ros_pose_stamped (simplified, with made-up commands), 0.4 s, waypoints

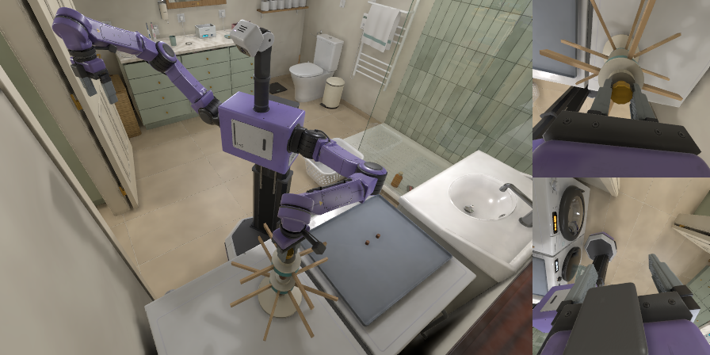R 432 -413 580, 0 0 -100, 0 -100 0, 94. L 518 347 319, 0 0 -100, 89 -45 0, 34. Base. Camera 910 449 1022, -64 -31 -70, -46 89 4
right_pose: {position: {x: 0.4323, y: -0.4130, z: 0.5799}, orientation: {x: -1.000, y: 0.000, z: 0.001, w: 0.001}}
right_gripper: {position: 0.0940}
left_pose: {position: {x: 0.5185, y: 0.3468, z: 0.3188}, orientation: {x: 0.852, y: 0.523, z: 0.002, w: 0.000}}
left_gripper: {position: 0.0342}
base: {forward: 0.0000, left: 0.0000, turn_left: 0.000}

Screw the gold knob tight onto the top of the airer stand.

right_pose: {position: {x: 0.4309, y: -0.4130, z: 0.5804}, orientation: {x: -1.000, y: 0.000, z: 0.000, w: 0.001}}
left_pose: {position: {x: 0.5177, y: 0.3477, z: 0.3198}, orientation: {x: 1.000, y: 0.011, z: 0.003, w: -0.004}}
left_gripper: {position: 0.0245}
